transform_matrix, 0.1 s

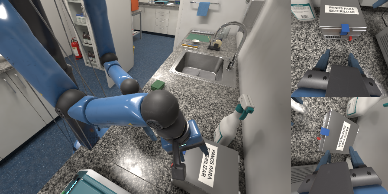R 673 -203 196, 45 22 -86, 78 37 50, 60. L 544 -106 93, 67 -22 -71, -32 -95 0, 60. Base. Camera 614 -431 580, -28 70 -66, 93 38 1
right matrix: -0.428 0.782 0.454 0.673 0.904 0.370 0.215 -0.203 0.000 0.502 -0.865 0.196; gripper: 0.060
left matrix: 0.671 -0.315 0.671 0.544 -0.224 -0.949 -0.222 -0.106 0.706 -0.001 -0.708 0.093; gripper: 0.060
base: 0.000 0.000 0.000

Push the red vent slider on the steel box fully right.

done
